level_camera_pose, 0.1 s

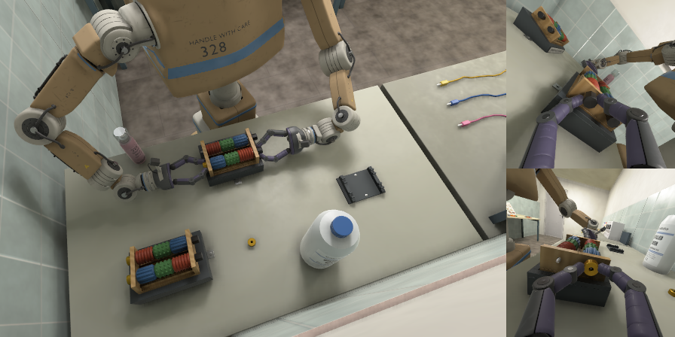R -161 808 410, 95 0 31, 30 -18 -94, 18, tips 0 -17 146, 0 18 146. L 24 808 470, -95 0 -31, -21 -73 65, 17, tips 0 16 146, 0 -17 147. Base. Camera 882, 0 90 45, 100 0 0
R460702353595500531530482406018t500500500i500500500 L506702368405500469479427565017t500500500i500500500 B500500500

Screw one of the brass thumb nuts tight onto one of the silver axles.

R460702352595500531530529409003t500516493i500478491 L506702368405500469479427565002t500486494i500523490
